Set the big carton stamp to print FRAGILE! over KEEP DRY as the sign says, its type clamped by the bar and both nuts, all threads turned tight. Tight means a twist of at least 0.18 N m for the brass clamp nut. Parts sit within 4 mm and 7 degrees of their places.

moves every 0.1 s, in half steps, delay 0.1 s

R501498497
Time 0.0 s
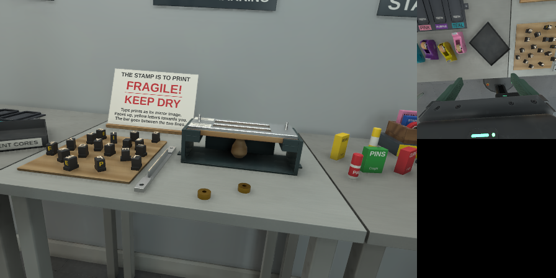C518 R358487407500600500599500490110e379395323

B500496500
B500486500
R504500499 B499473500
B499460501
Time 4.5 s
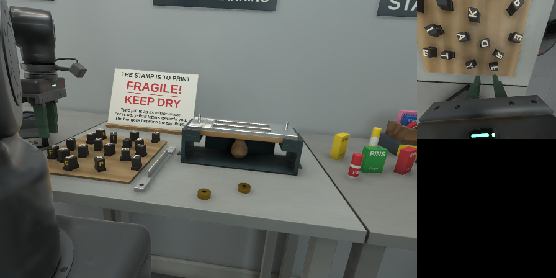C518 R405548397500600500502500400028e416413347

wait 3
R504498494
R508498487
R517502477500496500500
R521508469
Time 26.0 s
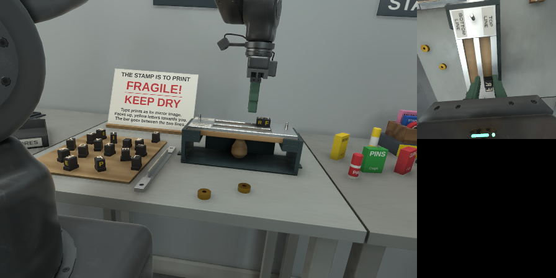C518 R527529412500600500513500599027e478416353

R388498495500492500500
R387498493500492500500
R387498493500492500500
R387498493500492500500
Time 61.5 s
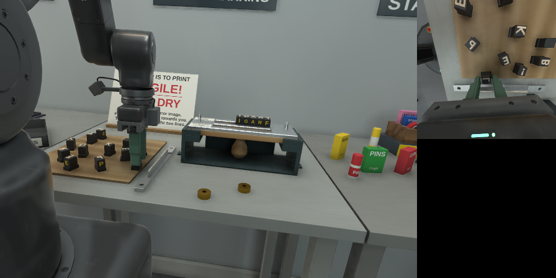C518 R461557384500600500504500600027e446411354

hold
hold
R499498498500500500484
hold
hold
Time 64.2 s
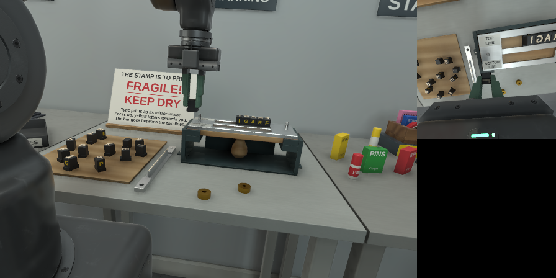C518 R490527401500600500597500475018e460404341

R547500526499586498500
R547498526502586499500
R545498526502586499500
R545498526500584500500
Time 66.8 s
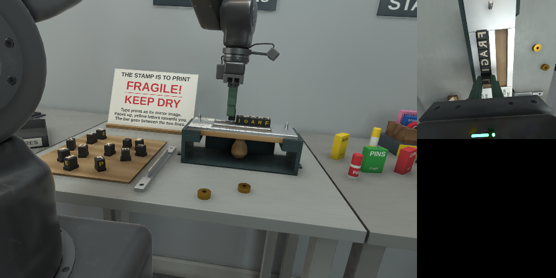C518 R514534414500600500486500401018e474416355

R501512497
R501506497
R501504497
R499502498
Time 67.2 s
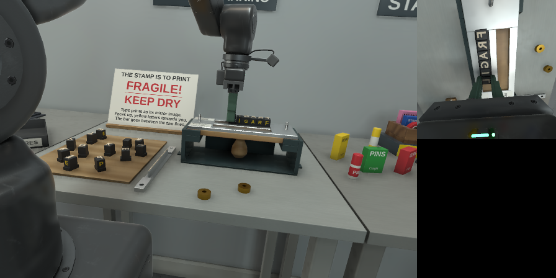C518 R514537414500600500486500401018e474417357

hold
hold
R497500499500500500510
R499500498500500500509
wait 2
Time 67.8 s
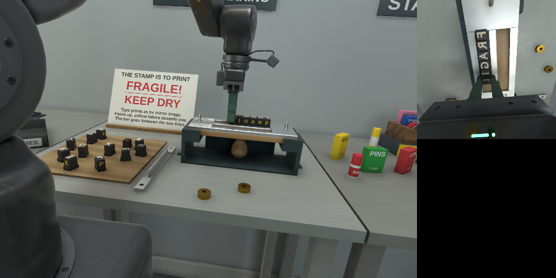C518 R514537414500600500486500401018e474418357

hold
hold
R497498499
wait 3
R499490498
R499480498
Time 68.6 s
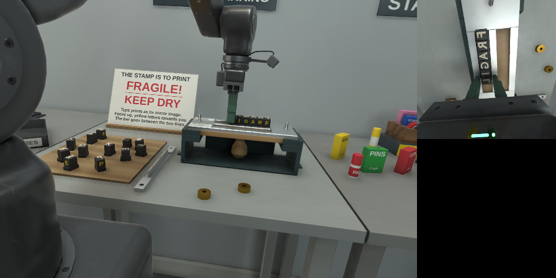C518 R514537414500600500486500401027e474418357

R497464497
R490456495500502500500
R473466489
R453482481500504500500
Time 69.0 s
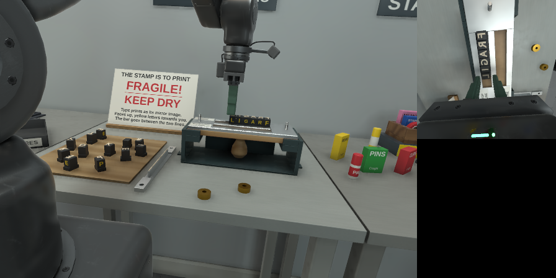C518 R513531414500600500486500401027e473415354

R428494470500506500500
R413496463500506500500
R402498458500506500500
R401498459500508500500
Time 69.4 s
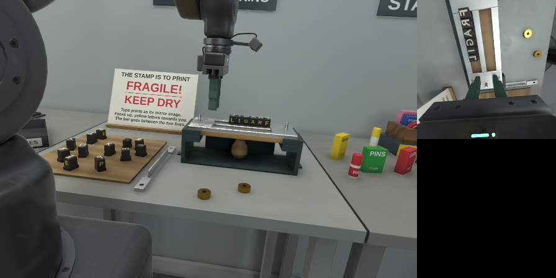C518 R500529408500600500482500402027e465409348

R399500460500508500500
R401500459500508500500
R400498457500508500500
R400498457500508500500
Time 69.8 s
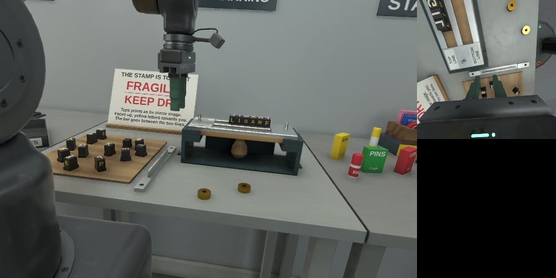C518 R478529400500600500476500403027e455403340

R400498457501508502500
R401502459499508503500
R401512459499508503500
R401526461500508500500
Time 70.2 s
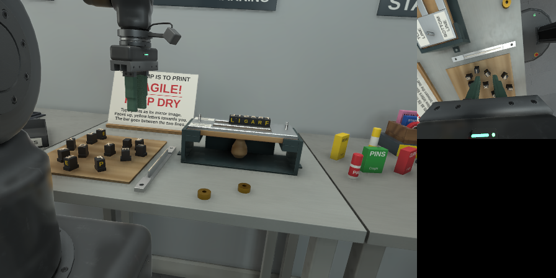C518 R459529392500600500471500404027e445400332

R403550460500508500500
R406570461501508502500
R418578466501506502500
R435572472501504502500
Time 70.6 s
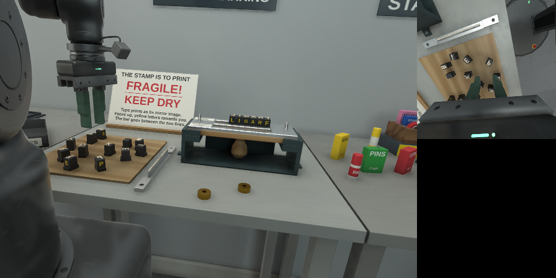C518 R435539383501600500465500406027e434402334

R460550482
R482526491498502501500
hold
R499502498
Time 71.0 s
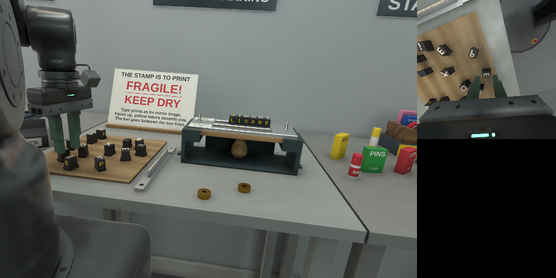C518 R425550378501600500463500407027e425407341

hold
hold
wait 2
R503498501
R504500501
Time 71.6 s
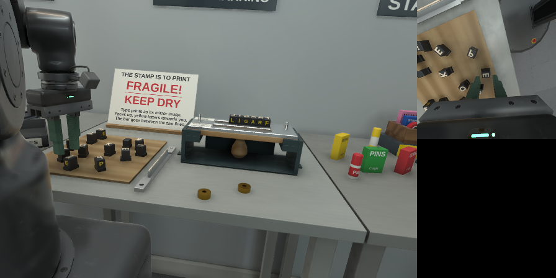C518 R425551378500600499462499407027e425407342

R504500499
hold
hold
R502506499503500501500
R502516499
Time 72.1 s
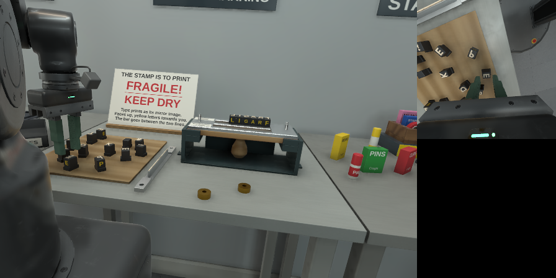C518 R426551379500600500462500407027e425407342

R501522497
R501524497
R501522497
R502516499
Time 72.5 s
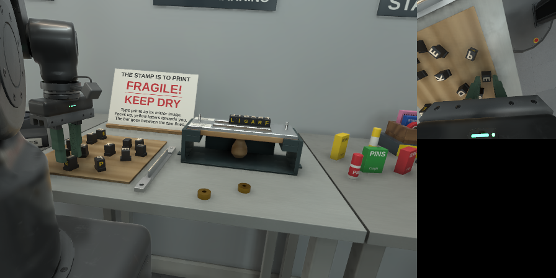C518 R426556379500600500462500407027e423410346

R500508500
R499502498
hold
R501498497500500500484
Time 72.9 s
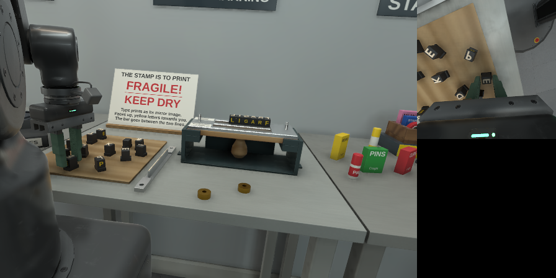C518 R426557379500600500462500407027e422412348

R502498499
hold
hold
hold
hold
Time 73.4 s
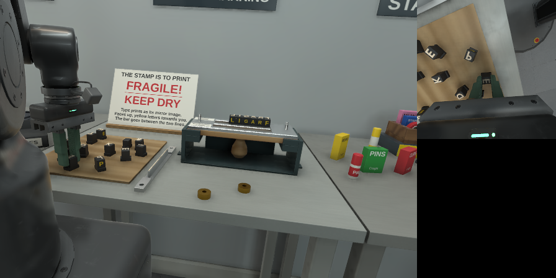C518 R426557379500600500462500407018e422411348

R501492497500500500504
R501482497
R502464499
R504446501
R517438507500498500500
